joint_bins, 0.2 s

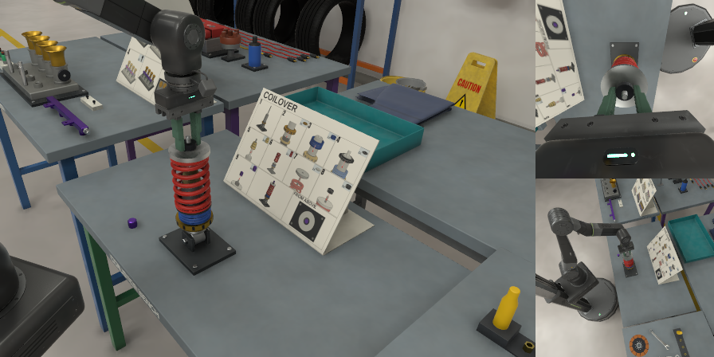R joints 16 29 92 0 59 -81, 474 -184 288, 0 0 -100, -91 41 0, 31. Torso joints 482. Base. Camera -267 -629 724, 80 29 -52, 35 -94 2

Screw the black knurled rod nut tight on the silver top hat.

128 128 128 128 128 219 35 128 128 128 128
